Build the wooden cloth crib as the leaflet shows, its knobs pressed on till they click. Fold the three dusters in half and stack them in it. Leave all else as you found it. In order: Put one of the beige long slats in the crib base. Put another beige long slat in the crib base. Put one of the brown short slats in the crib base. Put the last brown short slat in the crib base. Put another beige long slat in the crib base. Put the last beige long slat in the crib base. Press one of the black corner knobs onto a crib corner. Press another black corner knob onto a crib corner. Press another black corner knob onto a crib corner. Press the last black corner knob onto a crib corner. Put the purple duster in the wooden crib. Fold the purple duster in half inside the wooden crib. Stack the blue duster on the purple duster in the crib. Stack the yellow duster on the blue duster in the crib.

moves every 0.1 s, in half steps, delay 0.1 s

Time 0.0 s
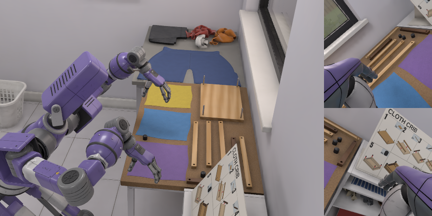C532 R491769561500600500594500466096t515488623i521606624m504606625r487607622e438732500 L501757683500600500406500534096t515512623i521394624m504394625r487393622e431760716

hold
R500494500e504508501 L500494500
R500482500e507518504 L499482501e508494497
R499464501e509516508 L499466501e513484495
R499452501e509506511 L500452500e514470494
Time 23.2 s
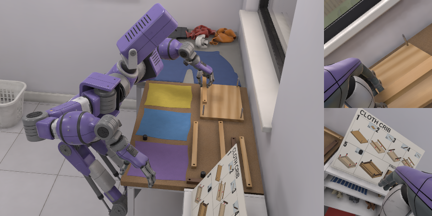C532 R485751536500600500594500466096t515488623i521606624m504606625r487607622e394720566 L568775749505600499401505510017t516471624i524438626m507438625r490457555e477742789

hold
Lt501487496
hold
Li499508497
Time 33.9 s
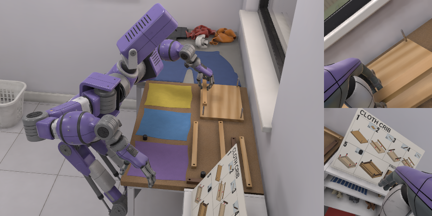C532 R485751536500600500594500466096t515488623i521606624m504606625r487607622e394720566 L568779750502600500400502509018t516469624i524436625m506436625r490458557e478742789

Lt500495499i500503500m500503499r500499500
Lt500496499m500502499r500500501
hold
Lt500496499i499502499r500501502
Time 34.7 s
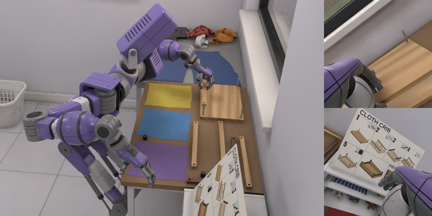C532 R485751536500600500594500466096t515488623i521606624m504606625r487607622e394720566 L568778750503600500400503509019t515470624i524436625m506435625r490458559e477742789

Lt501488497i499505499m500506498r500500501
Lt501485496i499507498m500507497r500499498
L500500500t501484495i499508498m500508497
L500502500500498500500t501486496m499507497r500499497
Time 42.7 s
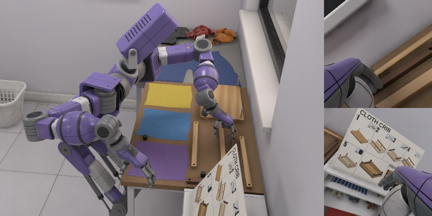C532 R485751536500600500594500466096t515488623i521606624m504606625r487607622e394720566 L582790653500600500400500509039t515480625i524426626m507426626r490460566e557714726

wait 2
L500504500
L500512500
L499522501
L499526501500498500500e503522497
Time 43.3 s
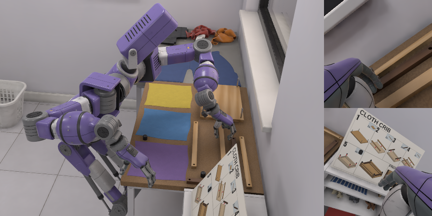C532 R485751536500600500594500466096t515488623i521606624m504606625r487607622e394720566 L582791653500600500400500509039t515480625i524426626m507426626r490460566e557715726

L500528500
L500528500
L500524500
L500516500
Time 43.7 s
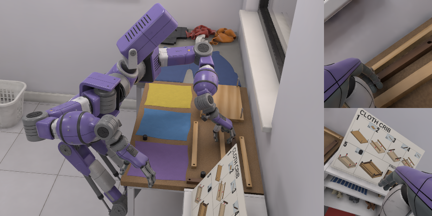C532 R485751536500600500594500466096t515488623i521606624m504606625r487607622e394720566 L582796653500600500400500508039t515480625i524426626m506426626r490460566e558719725

L500508500
Lm500499500
hold
Lt500496500i500504500m500503500
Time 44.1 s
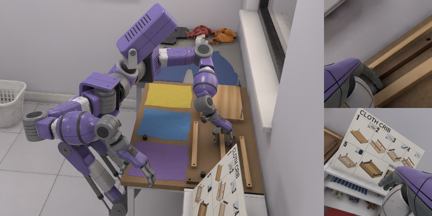C532 R485751536500600500594500466096t515488623i521606624m504606625r487607622e394720566 L582798653501600500400501508039t515480625i524426626m506427626r490460566e558720725

Lt500494500i500506500m500506500
L500500500i500506500
Lt500494500i500506500m500506500
Lt500495500i500505500m500505500
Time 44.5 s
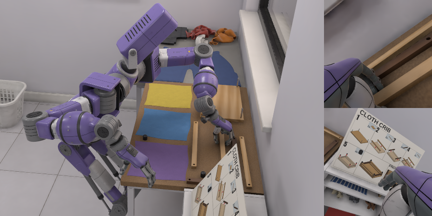C532 R485751536500600500594500466096t515488623i521606624m504606625r487607622e394720566 L582798653500600500400500508030t515476625i524431626m506431626r490460566e558720725

Lt500494499i499504499m500503499
Lt502481494i499510497m499509496r500500498
Lt503471489i498515495m499514494r500500497
Lt502479493i499511497m500511496
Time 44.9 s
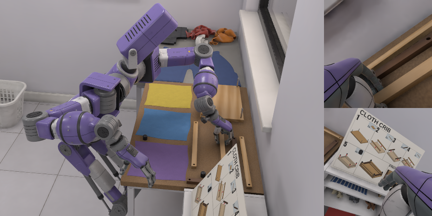C532 R485751536500600500594500466096t515488623i521606624m504606625r487607622e394720566 L582798653500600500400500508019t515470624i523436625m506436625r490460565e558720725

Lt501483495m500509497r500500497
Lt501484495i499509497m500508497r500500497
Lt501487496i499506498m499506498
Lt500491498i499504499m500504499r500499497
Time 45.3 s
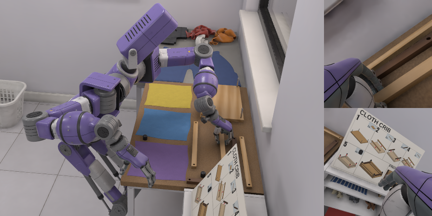C532 R485751536500600500594500466096t515488623i521606624m504606625r487607622e394720566 L582798653500600500400500508017t515469624i524437625m506437625r490460561e558720725

L500498500t500495499i499502500m500502500
L500488500t500497499m500502499r500499498
L501472501t500498499i500502499m500501499r500499499
L503454506i500501499m500501499r500500501
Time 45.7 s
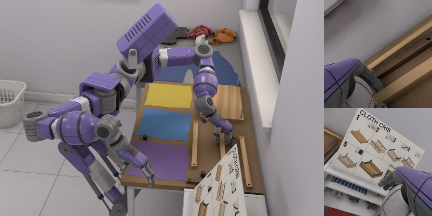C532 R485751536500600500594500466096t515488623i521606624m504606625r487607622e394720566 L582798653500600500400500508019t515470624i524436626m507436625r490459558e558719725

L504444510t500498500r500500502
L509440525501502501500t500495499i500502500m500502500r500501503
L516444544t501490498i499505499m500504499r500500501
L524458567500500500500t501486496i499507499m499507498r500500499
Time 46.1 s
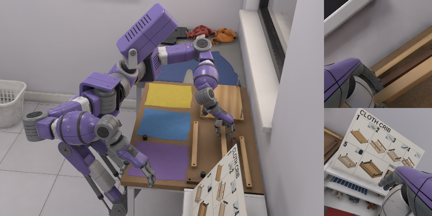C532 R485751536500600500594500466096t515488623i521606624m504606625r487607622e394720566 L583787656500600500400500508020t515471624i524436625m507436625r490459560e556713729

L529472583t501489497i499505499m499506498r500499497e471498585
L532482591500500497500t501492498m499505499
L530484590t500494499i500504499m500503499r500499498
L532482591t500496499i500503499
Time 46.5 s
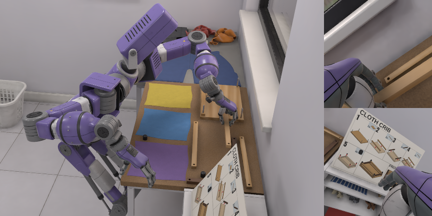C532 R485751536500600500594500466096t515488623i521606624m504606625r487607622e394721566 L588781671500600500400500508018t515470624i524437626m506437625r490458558e551711745

L530482593t500497499i500502499m500502499r500500501
L530482593501500499500t500497499m500501499r500501502
L530484593t500497500i500501500r500501503
L530488593t500498500r500501503
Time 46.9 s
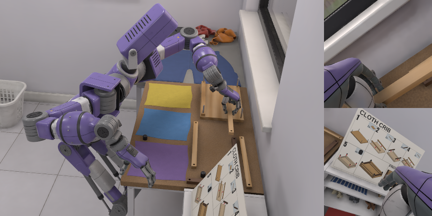C532 R485751536500600500594500466096t515488623i521606624m504606625r487607622e394721566 L594777690501600500400501509019t515471624i524437625m506437625r490458558e541712761

L530492593t500497500r500501503
L529496594m500501500
L527500593t501498499r500500502
L527502596499498499500
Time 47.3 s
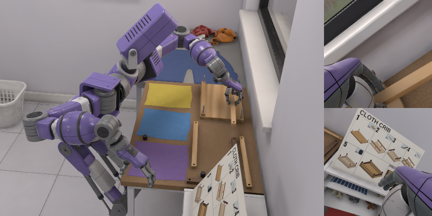C532 R485751536500600500594500466096t515488623i521606624m504606625r487607622e394721566 L600775709502600500400502509020t515471625i524437626m506436625r490459562e531715772

L527500593r500500501
L527502596i499501500
L527502593501500499500t500498500r500501501
L523500583
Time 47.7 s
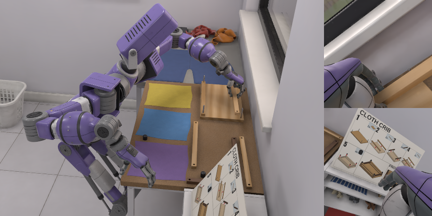C532 R485751536500600500594500466096t515488623i521606624m504606625r487607622e394721566 L606776728502600500400502508020t515472624i524437626m506436625r490459563e523720778

L518500568
L514500549r500500501
L511500535
L506500520
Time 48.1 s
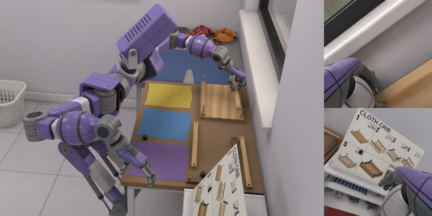C532 R485751536500600500594500466096t515488623i521606624m504606625r487607622e394721566 L610776743502600500400502508020t515472625i523437626m506437625r490460564e519722781

hold
hold
hold
L507500498499502499500
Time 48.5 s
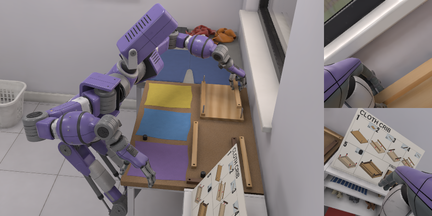C532 R485751536500600500594500466096t515488623i521606624m504606625r487607622e394721566 L611776745503600500400503508020t515472625i523437626m506437625r490460565e518722781

L516500498
L524502498498504496500
L525502497497504494500
L520502500
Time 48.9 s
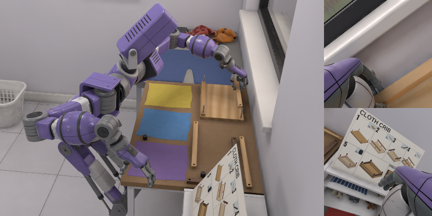C532 R485751536500600500594500466096t515488623i521606624m504606625r487607622e394721566 L614776745504600499401504510020t515472625i523437626m506437625r490460565e520722780

L513502498
L507504498
hold
L499504501
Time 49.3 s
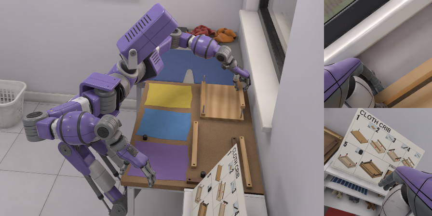C532 R485751536500600500594500466096t515488623i521606624m504606625r487607622e394721566 L617777744505600498401506511020t515472625i523437626m506436625r490460565e522721779

L499506501
L500508500
L500506500
L500506500
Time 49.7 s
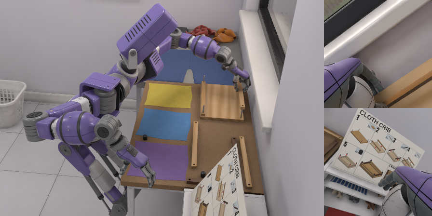C532 R485751536500600500594500466096t515488623i521606624m504606625r487607622e394721566 L617778745506600498401506510020t515472625i523437626m506437625r490460565e522721779

hold
L500502500
hold
hold
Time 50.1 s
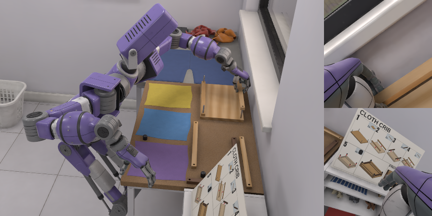C532 R485751536500600500594500466096t515488623i521606624m504606625r487607622e394721566 L617779745506600498401506510020t515472625i523437626m506437625r490460565e522721779

L500504500
L500506500
Re501500499 L500510500e500508500
L500512500
L500518500
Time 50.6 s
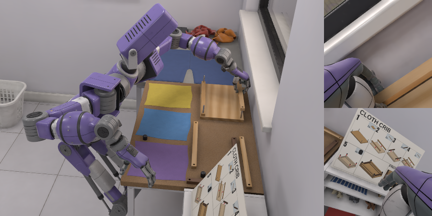C532 R485751536500600500594500466096t515488623i521606624m504606625r487607622e394721566 L617780745506600498401506511020t515472625i523437626m506437625r490460565e522721779

L500520500
L500522500501500499500
L500522500
L500520500
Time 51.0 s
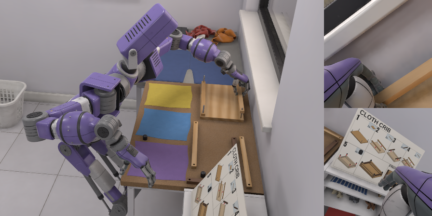C532 R485751536500600500594500466096t515488623i521606624m504606625r487607622e394721566 L617784745506600498401506510020t515472625i523437626m506437625r490460565e523722779

L500522500
L500522500
L499522499
L499518499
